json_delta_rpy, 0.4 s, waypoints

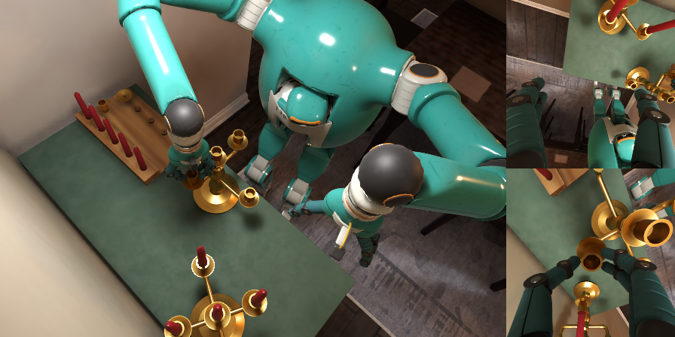R 463 -131 257, -1 -1 -100, -80 60 0, 30, tips 0 -24 146, 12 23 147, -12 23 147. L 489 209 441, 0 0 -100, 0 -100 0, 126, tips 0 75 145, 12 -74 147, -12 -74 147. Base. Camera 746 138 1014, -44 -17 -88, -52 85 10

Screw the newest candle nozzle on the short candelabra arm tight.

{"right": {"position": {"x": 1.0, "y": 1.5, "z": -0.8}, "rotation": {"roll": 0.4, "pitch": 0.4, "yaw": 47.1}, "thumb": {"thumb_x": 0.0, "thumb_y": -0.7, "thumb_z": -0.8}, "index": {"index_x": 0.0, "index_y": 0.6, "index_z": -0.8}, "middle": {"middle_x": 0.0, "middle_y": 0.1, "middle_z": -0.1}}, "left": {"position": {"x": -0.3, "y": -0.3, "z": 0.6}}, "base": {"forward": 0.1, "left": -0.1, "turn_left": 0.0}}
